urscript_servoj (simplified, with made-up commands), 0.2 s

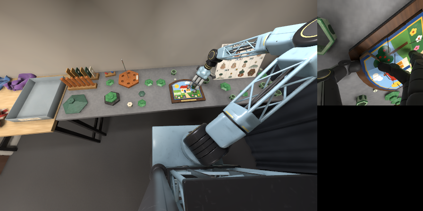R joints 56 50 46 110 -31 46 -138, 615 -153 32, -9 25 -96, -80 56 22, 37, tips 0 -32 158, 30 103 173, 0 28 160, -30 100 174. Torso joints 472. Base. Head -2 63. Camera 3 201 804, 45 -1 -89, -3 -100 0
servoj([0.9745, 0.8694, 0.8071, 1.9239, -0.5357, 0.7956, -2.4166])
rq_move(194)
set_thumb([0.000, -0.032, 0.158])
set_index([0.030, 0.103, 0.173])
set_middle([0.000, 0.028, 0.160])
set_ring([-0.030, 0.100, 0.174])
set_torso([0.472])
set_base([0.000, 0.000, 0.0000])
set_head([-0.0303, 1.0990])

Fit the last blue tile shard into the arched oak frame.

rq_move(219)
set_thumb([0.000, -0.031, 0.158])
set_index([0.030, 0.102, 0.173])
set_middle([0.000, 0.025, 0.159])
set_ring([-0.030, 0.101, 0.173])
set_head([-0.0280, 1.0992])
